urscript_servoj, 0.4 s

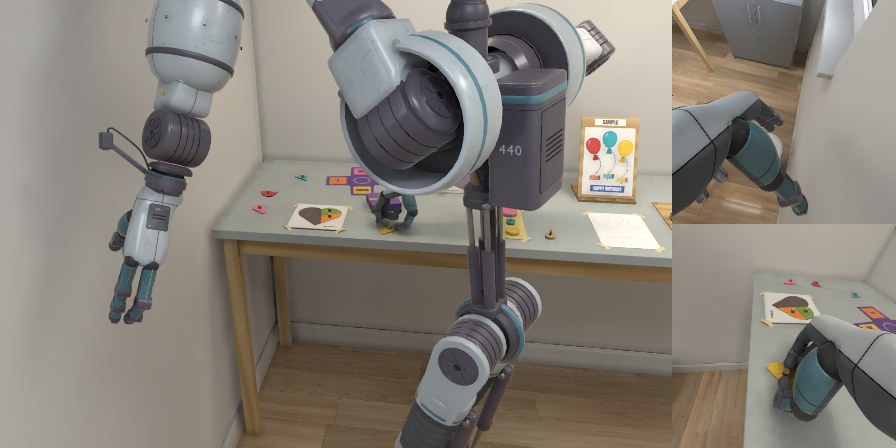R joints 24 87 -67 126 10 -18 90, 379 -330 5, -4 37 -93, 100 9 -1, 6, tips 25 39 133, 26 77 135, 9 54 93. L joints 146 -7 142 143 147 8 170, 365 512 272, 58 18 -80, 75 -51 42, 119, tips 21 14 152, 30 -130 154, 6 -130 154. Torso joints 568. Base. Camera -440 938 788, 56 -69 -45, -79 -62 -2
servoj([0.4110, 1.5271, -1.1618, 2.1998, 0.1688, -0.3169, 1.5758]) # right
rq_move(242) # right
set_thumb([0.025, 0.039, 0.133]) # right
set_index([0.026, 0.077, 0.135]) # right
set_middle([0.009, 0.054, 0.093]) # right
servoj([2.5461, -0.1263, 2.4837, 2.4873, 2.5722, 0.1326, 2.9605]) # left
rq_move(0) # left
set_thumb([0.021, 0.014, 0.152]) # left
set_index([0.030, -0.130, 0.154]) # left
set_middle([0.006, -0.130, 0.154]) # left
set_torso([0.568])
set_base([0.000, 0.000, 0.0000])

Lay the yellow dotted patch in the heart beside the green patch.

servoj([0.4055, 1.5217, -1.1617, 2.1939, 0.1514, -0.3159, 1.5872]) # right
rq_move(243) # right
set_thumb([0.024, 0.040, 0.133]) # right
set_index([0.026, 0.076, 0.136]) # right
set_base([0.000, 0.000, 0.0001])
